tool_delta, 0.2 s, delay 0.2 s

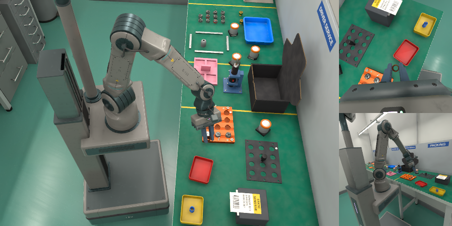R 164 1091 648, 16 90 -40, -91 -2 -41, 18. Base. Camera 1229, 0 82 58, 100 0 0

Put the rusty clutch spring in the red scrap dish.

R521552572491506520482 B500500500
